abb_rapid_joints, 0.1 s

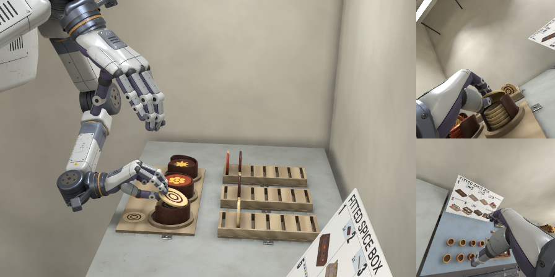R joints 74 46 -53 108 -124 95 -132, 586 -215 1217, 0 0 -100, 100 0 0, 96, tips 15 -12 123, 21 106 124, 4 106 125, -13 107 122, -28 104 102. L joints 6 32 -74 94 -84 -97 113, 415 192 881, 83 35 -44, -41 -16 -90, 3, tips 15 -37 124, 24 -55 125, 6 -55 125, -10 -43 56, -22 -42 51. Torso joints 819. Base. Camera 1105 -1005 1511, -40 85 -33, 90 44 2
T_ROB_R: MoveAbsJ [74.3,46.0,-52.8,107.6,-123.8,94.7,-131.6], vmax, fine, tool0;
T_ROB_R: g_MoveTo 96.0;
T_ROB_R: Set_thumb [15.0,-12.0,123.1];
T_ROB_R: Set_index [21.1,105.6,124.2];
T_ROB_R: Set_middle [4.0,106.3,125.3];
T_ROB_R: Set_ring [-12.5,106.7,121.6];
T_ROB_R: Set_little [-28.1,104.4,102.2];
T_ROB_L: MoveAbsJ [5.6,31.6,-74.4,94.4,-84.2,-96.9,112.5], vmax, fine, tool0;
T_ROB_L: g_MoveTo 3.0;
T_ROB_L: Set_thumb [15.1,-37.0,124.1];
T_ROB_L: Set_index [24.1,-54.8,125.5];
T_ROB_L: Set_middle [6.4,-55.2,125.0];
T_ROB_L: Set_ring [-10.2,-42.6,55.6];
T_ROB_L: Set_little [-21.8,-41.9,51.0];
Set_torso [819.4];
Set_base [0.0,0.0,0.0];

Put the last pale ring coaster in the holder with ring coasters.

T_ROB_R: MoveAbsJ [74.3,45.9,-52.8,107.5,-123.8,94.7,-131.6], vmax, fine, tool0;
T_ROB_L: MoveAbsJ [5.4,31.8,-74.2,94.8,-83.1,-96.2,112.3], vmax, fine, tool0;
T_ROB_L: g_MoveTo 7.0;
T_ROB_L: Set_thumb [15.0,-33.9,124.1];
T_ROB_L: Set_index [24.1,-57.7,125.5];
T_ROB_L: Set_middle [7.0,-58.2,125.0];
T_ROB_L: Set_ring [-10.3,-42.9,55.3];
T_ROB_L: Set_little [-21.3,-41.5,51.6];
